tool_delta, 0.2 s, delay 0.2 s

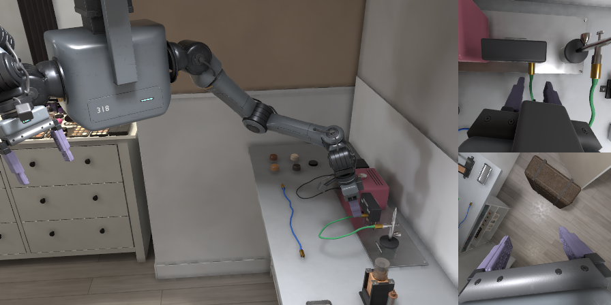R -403 423 770, 27 96 -10, -64 10 -76, 94. L 416 843 1181, 34 94 -3, -9 0 -100, 40. Base. Camera 962, -1 46 89, 100 3 0

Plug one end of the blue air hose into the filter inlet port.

R500500500 L463522481488500533500 B500500500
